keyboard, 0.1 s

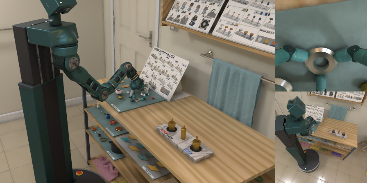R 6 887 1756, 0 100 0, -99 0 11, 48, tips 0 -33 139, 28 16 137, -27 16 137. Base. Camera 899, 1 42 91, 100 -1 0

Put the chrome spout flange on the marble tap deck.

> a1 r11 x16
